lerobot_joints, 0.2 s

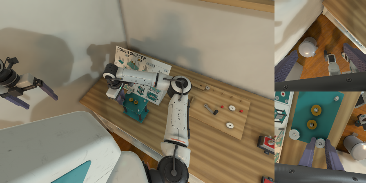R joints 94 34 -85 94 -86 97 -170, 479 -146 177, 0 0 -100, -77 63 0, 26. L joints 131 31 -114 73 123 -99 37, 509 222 348, 0 0 -100, 0 -100 0, 128. Torso joints 390. Base. Camera 44 -180 890, 54 -8 -84, -30 -95 -10
{"right_j1.pos": 94.5, "right_j2.pos": 33.8, "right_j3.pos": -85.1, "right_j4.pos": 94.4, "right_j5.pos": -85.6, "right_j6.pos": 96.9, "right_j7.pos": -169.7, "right_grip.pos": 20, "left_j1.pos": 130.7, "left_j2.pos": 31.2, "left_j3.pos": -114.1, "left_j4.pos": 72.8, "left_j5.pos": 122.8, "left_j6.pos": -99.4, "left_j7.pos": 37.0, "left_grip.pos": 100, "t1.pos": 390.2, "forward.pos": 0.0, "left.pos": 0.0, "turn_left.pos": 0.0}

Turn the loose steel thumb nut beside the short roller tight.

{"right_j1.pos": 94.5, "right_j2.pos": 33.8, "right_j3.pos": -85.2, "right_j4.pos": 94.5, "right_j5.pos": -85.6, "right_j6.pos": 96.8, "right_j7.pos": -158.2, "right_grip.pos": 0, "left_j1.pos": 130.7, "left_j2.pos": 31.2, "left_j3.pos": -114.1, "left_j4.pos": 72.8, "left_j5.pos": 122.8, "left_j6.pos": -99.4, "left_j7.pos": 37.0, "left_grip.pos": 100, "t1.pos": 390.2, "forward.pos": -0.1, "left.pos": 0.0, "turn_left.pos": 0.0}
